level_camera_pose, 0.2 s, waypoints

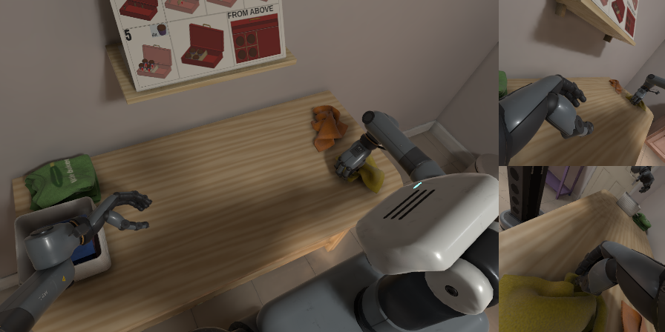R 455 967 680, 6 100 2, -86 6 -50, 0, tips 18 41 122, 24 58 124, 6 57 124, -13 52 121. L -193 783 393, 86 50 11, 12 1 -99, 43, tips 16 -17 124, 26 -77 125, 6 -77 125, -15 -77 121. Base. Camera 1757, 8 81 58, 100 -10 0
R614742420506600502414506450000t500500500i500500500m500500500r500500500 L452696348586550511512501401043t500500500i500500500m500500500r500500500 B500500500

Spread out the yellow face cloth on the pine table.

R613740420506600502414506450000t504530484i498478491m500491496r500499500 L452696348586550511512501401044t500499500i500501500
